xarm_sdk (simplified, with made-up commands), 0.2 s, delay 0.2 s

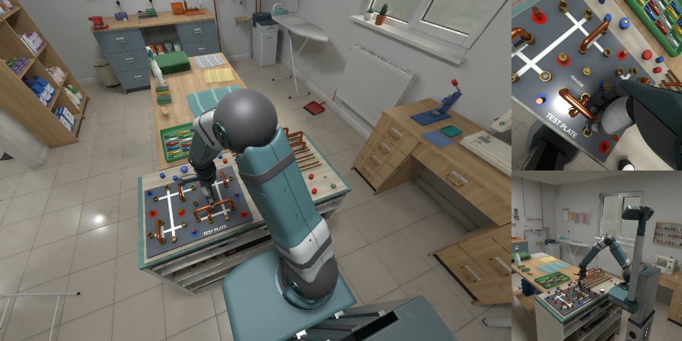R 425 176 106, -62 -1 -78, 78 0 -62, 11, tips 15 34 124, 23 59 125, 7 59 125. Base. Head -21 51. Camera 11 146 792, 58 -22 -78, -35 -94 0
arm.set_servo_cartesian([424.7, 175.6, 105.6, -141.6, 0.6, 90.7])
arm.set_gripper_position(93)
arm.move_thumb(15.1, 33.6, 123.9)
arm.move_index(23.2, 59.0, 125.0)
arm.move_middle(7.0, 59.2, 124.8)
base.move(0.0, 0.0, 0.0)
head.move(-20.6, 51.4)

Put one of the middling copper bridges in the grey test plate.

arm.set_servo_cartesian([424.2, 173.1, 104.5, -141.6, 0.6, 90.4])
arm.set_gripper_position(0)
arm.move_thumb(16.0, 43.7, 120.8)
arm.move_index(22.5, 54.1, 123.3)
arm.move_middle(6.1, 54.8, 123.0)
